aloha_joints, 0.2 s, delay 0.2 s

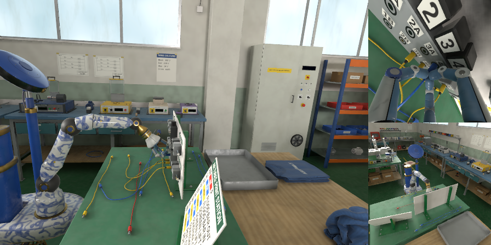R joints -4 18 7 78 -21 43 86, 692 55 144, 70 -8 -71, 26 -89 36, 3, tips 0 -11 132, 6 4 130, -9 5 133. Torso joints 298. Base. Camera 630 -1165 647, 13 96 -24, 99 -12 4
[-0.068, 0.312, 0.127, 1.358, -0.362, 0.745, 1.496, 0.02, 0.000, -0.011, 0.132, 0.006, 0.004, 0.130, -0.009, 0.005, 0.133, 0.298, 0.000, 0.000, 0.000]

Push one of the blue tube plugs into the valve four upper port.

[-0.071, 0.293, 0.124, 1.387, -0.365, 0.737, 1.506, 0.19, 0.000, -0.021, 0.133, 0.019, 0.011, 0.133, -0.018, 0.010, 0.133, 0.298, 0.000, 0.000, 0.000]
